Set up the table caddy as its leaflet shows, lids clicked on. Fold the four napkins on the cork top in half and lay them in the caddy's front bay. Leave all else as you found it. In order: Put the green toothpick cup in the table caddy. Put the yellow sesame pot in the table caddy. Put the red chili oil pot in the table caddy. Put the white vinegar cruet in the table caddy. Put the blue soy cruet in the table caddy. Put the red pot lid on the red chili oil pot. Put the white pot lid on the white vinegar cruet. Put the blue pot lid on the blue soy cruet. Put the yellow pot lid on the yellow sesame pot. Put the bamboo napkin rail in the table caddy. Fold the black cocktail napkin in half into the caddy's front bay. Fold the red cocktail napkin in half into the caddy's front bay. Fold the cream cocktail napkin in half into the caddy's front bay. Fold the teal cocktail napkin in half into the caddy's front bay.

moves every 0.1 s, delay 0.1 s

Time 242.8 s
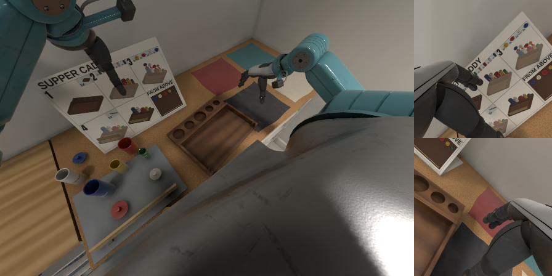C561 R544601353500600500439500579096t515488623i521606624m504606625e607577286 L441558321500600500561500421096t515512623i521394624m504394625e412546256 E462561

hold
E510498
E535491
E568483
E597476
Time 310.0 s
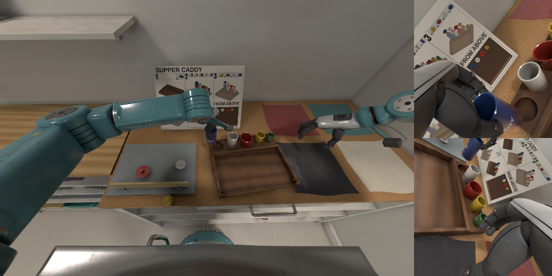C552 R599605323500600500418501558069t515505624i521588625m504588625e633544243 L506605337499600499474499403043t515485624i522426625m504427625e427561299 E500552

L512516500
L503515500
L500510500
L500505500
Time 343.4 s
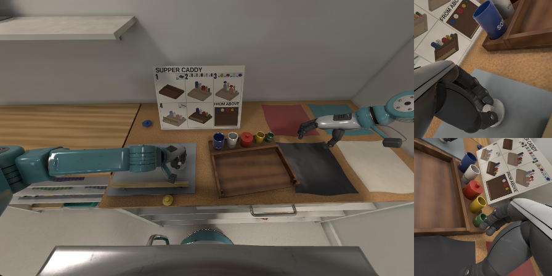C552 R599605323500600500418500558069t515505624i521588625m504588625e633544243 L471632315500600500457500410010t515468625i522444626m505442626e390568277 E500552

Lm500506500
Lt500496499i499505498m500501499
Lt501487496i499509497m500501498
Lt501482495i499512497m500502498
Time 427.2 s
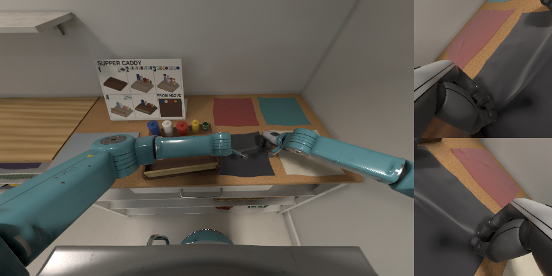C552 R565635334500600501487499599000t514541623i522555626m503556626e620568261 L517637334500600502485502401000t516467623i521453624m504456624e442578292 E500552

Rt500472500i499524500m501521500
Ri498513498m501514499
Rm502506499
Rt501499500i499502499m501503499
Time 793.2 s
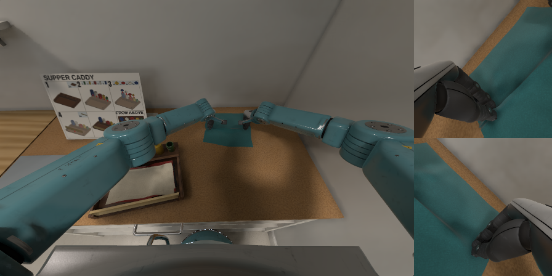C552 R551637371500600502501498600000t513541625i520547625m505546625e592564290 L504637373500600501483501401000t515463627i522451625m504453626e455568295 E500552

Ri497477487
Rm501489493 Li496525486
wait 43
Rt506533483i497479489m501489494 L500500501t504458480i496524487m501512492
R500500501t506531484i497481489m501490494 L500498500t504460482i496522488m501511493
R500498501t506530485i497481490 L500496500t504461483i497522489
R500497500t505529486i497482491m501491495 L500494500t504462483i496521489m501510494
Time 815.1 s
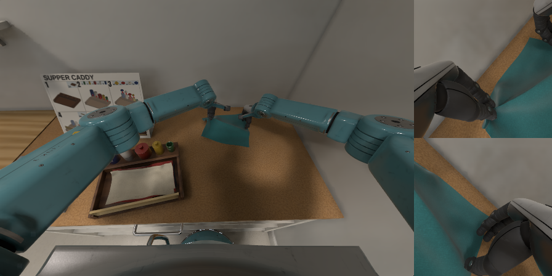C552 R549629371500600501500499600039t515520625i521574625m504574625e593561290 L505616371500600501483501401000t515462626i522450626m503455625e445561299 E500552

R498495500 L501483498500499500500
L500489499
R499498500 L500493499
L500497499
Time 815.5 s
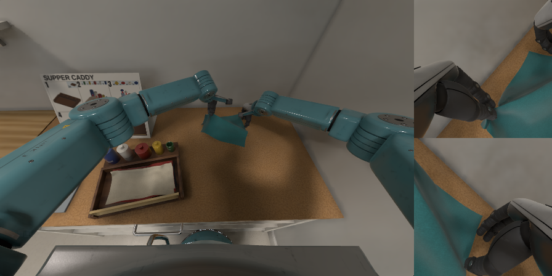C552 R549627371499600501499499600039t515520625i521574625m504574625e593560291 L505609370500600501484501401000t515462626i522450626m503455625e443557301 E500552

hold
hold
hold
hold
hold
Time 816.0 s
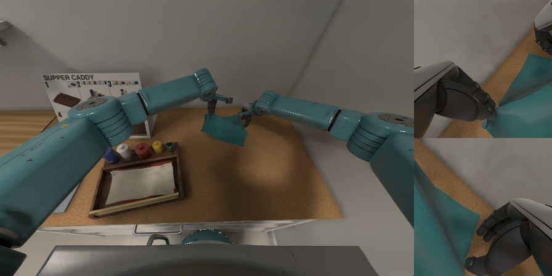C552 R548627371499600501499499600039t515520625i521574625m504574625e593560291 L505608370500600501484501401000t515462626i522450626m503455625e443556301 E500552

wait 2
R499500500t500506500i500495500m500495500
R498501500
R496502499i500495500m500495500 L500501500
R494502498t501506499i500497499m500498499 L500502500
R492503497501501500500t500501500i500499500m500499500 L500503500
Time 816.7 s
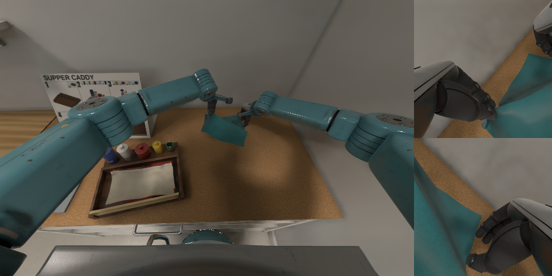C552 R547627371499600501499499600029t515525625i521569625m504569625e593560291 L505609370500600501484501401000t515462626i522450626m503455625e443556301 E500552

R492505497 L500503500
R493508498 L501503500
R494510499 L501503500
R497512499 L501503500
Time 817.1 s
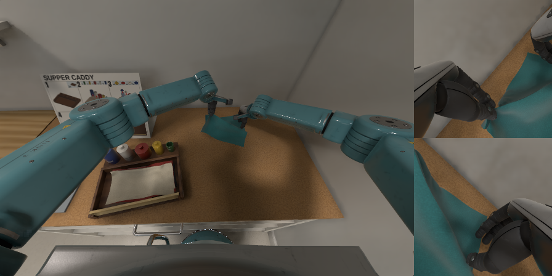C552 R544630370499600502500498600027t515526625i521568625m504568625e590562291 L506610370500600501484501401000t515462626i522450626m503455625e443557301 E500552

R499513499 L500503500
R500512500501501500500 L500503500
R500510500e496502501
R500509500500500500500 L501502500
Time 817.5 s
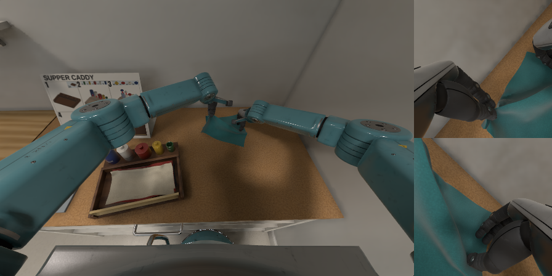C552 R543635370500600503501497600027t515526625i521568625m504568625e589564291 L506611370500600501484501401000t515462626i522450626m503455625e443558300 E500552

R500507500
R500505499
R500503500 L500501500
hold
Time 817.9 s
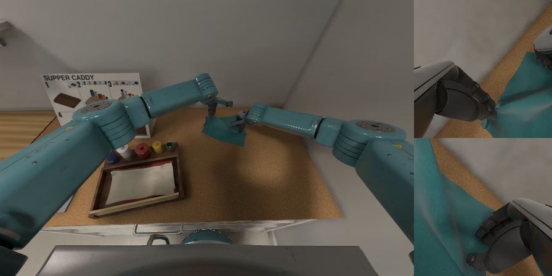C552 R543637370499600503500497600027t515526625i521568625m504568625e588565291 L506612370500600501484501401000t515462626i522450626m503455625e444558300 E500552

hold
L500500501
hold
hold
hold
Rt501499500
hold
hold
hold
Rt500499500
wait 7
Rt501499500
hold
hold
hold
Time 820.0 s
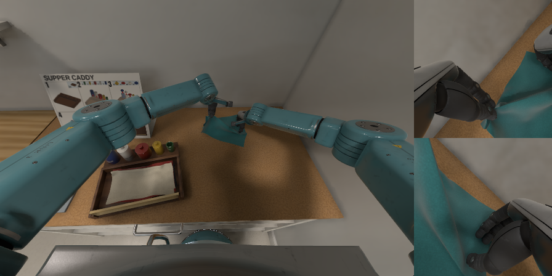C552 R543637370499600503500497600027t515526624i521568625m504568625e588565291 L506612370500600501484501401000t515462626i522450626m503455625e444558300 E500552

hold
hold
hold
hold
hold
hold
hold
hold
hold
Rt500500501
hold
hold
hold
hold
Rt501499500
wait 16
Rt501499500
hold
hold
Rt500499500
hold
hold
hold
hold
hold
hold
hold
hold
hold
hold
hold
hold
hold
hold
Rt501499500
hold
hold
hold
hold
hold
hold
hold
hold
Rt500499501
hold
hold
hold
hold
hold
hold
hold
hold
Rt501499500
hold
hold
hold
hold
hold
hold
Rt500505500i500495500m500495500
hold
Rt500505500i500495500m500495500
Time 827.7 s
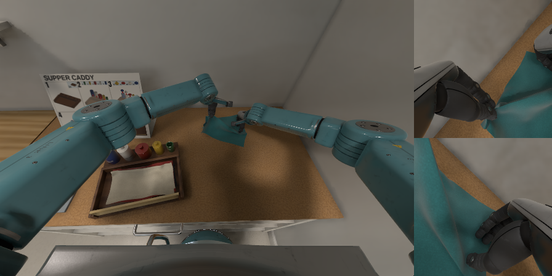C552 R543637370499600502500498600024t515527625i521566626m504566626e588565291 L506612370500600501484501401000t516462626i522450626m503455625e444558300 E500552

Rt500506500i500494500m500495500
Rt500507500i500495500m500495500
Rt501503499i500494500m500494500
Rt501502499i500494500m500494500
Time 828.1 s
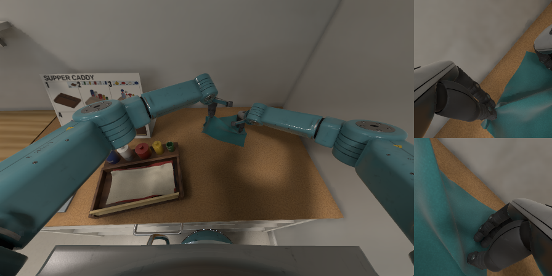C552 R543637370499600502500498600017t514528626i521560626m504560626e588565291 L506612370500600501484501401000t516462626i522450626m503455625e444558300 E500552

Ri500494500m500494500
Ri500494500m500494500
Ri500494499m500494499
Ri500493498m500494499
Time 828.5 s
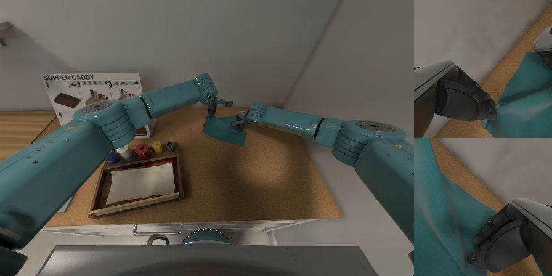C552 R543637370499600502500498600010t515528625i521553626m504553626e588565291 L506612370500600501484501401000t516462626i522450626m503455625e444558300 E500552

Rt500507499i500496499m500499499
Rt501518495i499492497m500497498
Rt503528490i498486493m500494496
Rt503527489i498485492m500492496
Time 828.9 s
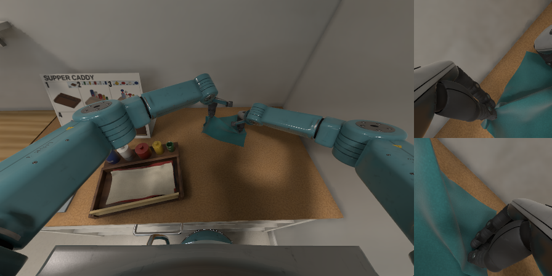C552 R543638370499600502500498600000t515537623i521546624m504548624e588565291 L506612370500600501484501401000t516462626i522450626m503455625e444558300 E500552

Rt504521491
Ri498485493m501495498
Rt504520491i498484492m502495498
Rm502494498
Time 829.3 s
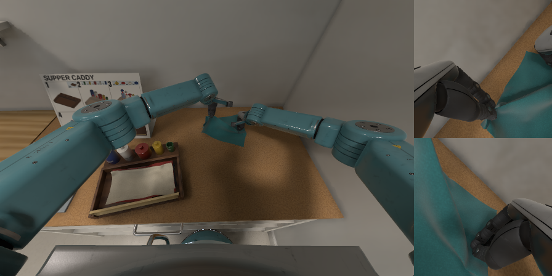C552 R543638370500600503500497600000t514540622i521546624m503545623e588565291 L506612370500600501484501401000t516462626i522450626m503455625e444558300 E500552

Rt504521491m501493497
hold
hold
hold
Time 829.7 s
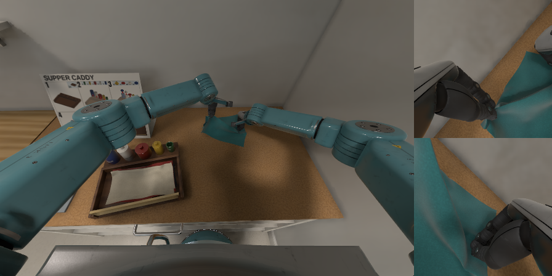C552 R543638370500600503500497600000t514539623i521546624m507545624e588565291 L506612370500600501484501401000t516462626i522450626m503455625e444558300 E500552

Rt504523490
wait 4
R500498499t504522491 L500499501
R500496499t503521491
R501492498i498485492m498494496 L500497503
R500489497t503521492m498494497 L500496504
R500487496t503520492i498486493 L500496505
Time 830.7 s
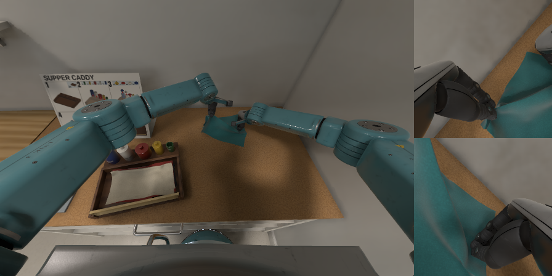C552 R544636369499600503500497600000t514539623i521545624m507545624e589565291 L506612371500600501484501401000t516462626i522450626m503455625e444558300 E500552

R500486495i498488494m499497497 L499496505
R500487495i498489494 L499496504
R500490495i498489494 L499497504
R500494495t503516494i497491495m500498498 L500498503
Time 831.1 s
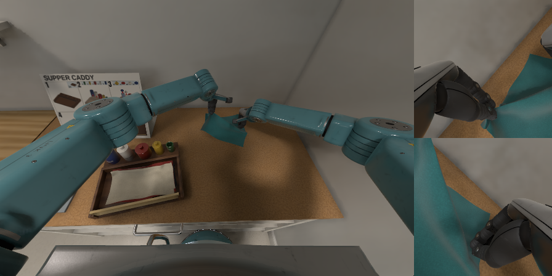C552 R543630367499600503501497600000t514541623i522546624m505546624e592562290 L506610373500600501484501401000t516462626i522450626m503455625e446557301 E500552

R500496497t502507497i498496498m500500499 L500498502
R500498498t501498500i501500500m499502501
Rt501497500i502500500m499502501 L500500500
hold
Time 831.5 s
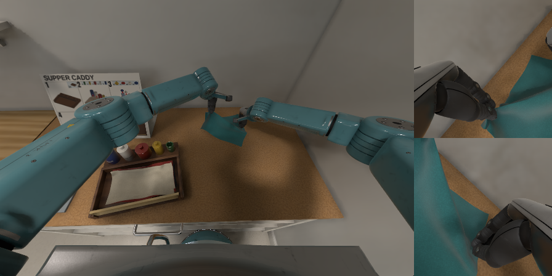C552 R543628366499600503501497600000t514541622i521549625m504548624e594561290 L506609374500600501484501401000t516462626i522450626m503455625e446556301 E500552

hold
Rt501503499i500498499m500499499
Rt501502500i500500499m500501500
R500500499501500500500t501494501i501510502m500510501
R499500497503500500500t501484502i501520502m500516501
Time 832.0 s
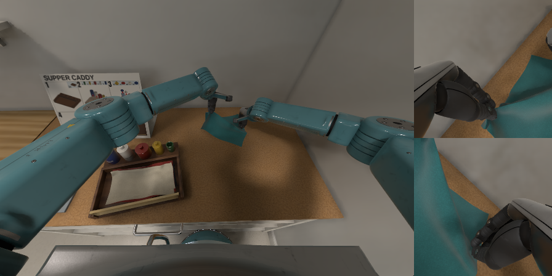C552 R544628366499600503501497600000t514539622i521549624m504549624e594561290 L506609374500600501484501401000t516462626i522450626m503455625e446556301 E500552

R500501495504500500500t501481501i500521501m500518500
R500501494505500500500t500487501i499515500m500515500
R500501493506500500500i499508499
R499501493506500500500i499503499
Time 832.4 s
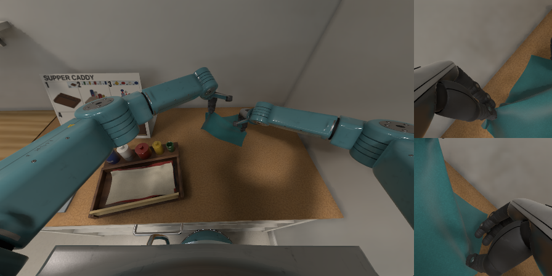C552 R543629364500600508501492600032t515522624i522570626m504568625e596563288 L506609374500600501484501401000t516462626i522450626m503455625e446556301 E500552

R499501493506500500500
R499502493507500500500
R500503493507500500500e505505495
R500506493507500500500
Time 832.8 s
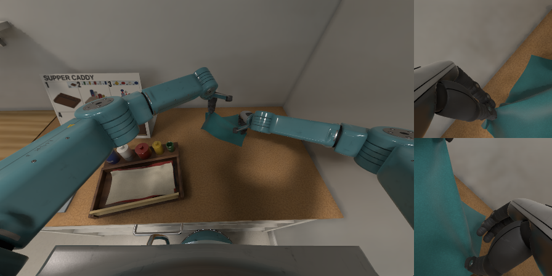C552 R543629361500598519500481598038t515520624i521573625m504573625e599566285 L506609374500600501484501401000t516462626i522450626m503455625e446556301 E500552

R500508495507500500500
R499511498505500500500
R499511502
R500510506499500500500
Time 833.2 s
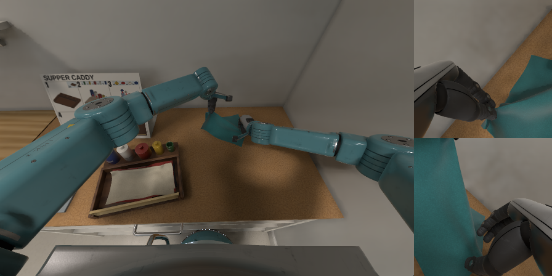C552 R543632360500596527501473596038t515520624i521573625m504573625e600569283 L506609373500600501484501401000t516462626i522450626m503455625e446556301 E500552

R501506509497500500500
R500503510496500500500
R499502511495500500500
R500502510495500500500
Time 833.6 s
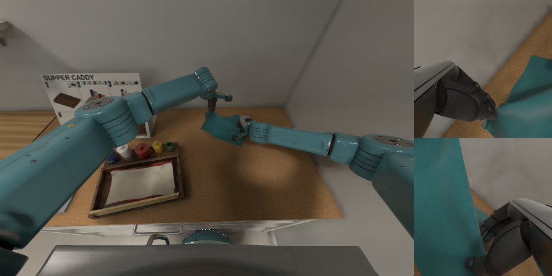C552 R543635363500597524501476597038t515520624i521573625m504573625e597569284 L506609373500600501484501401000t516462626i522450626m503455625e446556301 E500552

R500501508495500500500
R500500506495500500500
R500501505495500500500
R500501505495500500500
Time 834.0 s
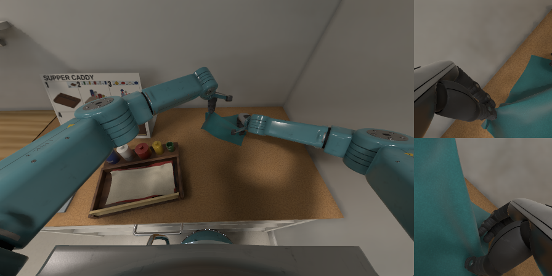C552 R543636366500599515501485599038t515520624i521573625m504573625e593567288 L506609373500600501484501401000t516462626i522450626m503455625e446556301 E500552

R500501505495500500500
R500501504495500500500
R500501503496500500500
R500500502496500500500
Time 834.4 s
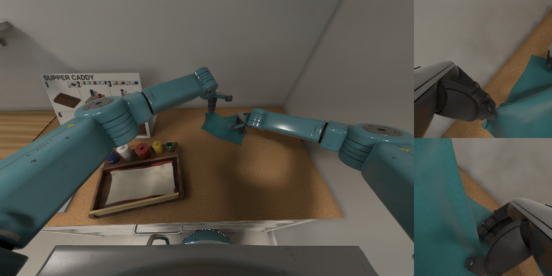C552 R543636368500600508501492600038t515520624i521573625m504573625e591566290 L506609373500600501484501401000t516462626i522450626m503455625e446556301 E500552

R500500502497500500500e496494505
R500500502498500500500
hold
R500500501499500500500
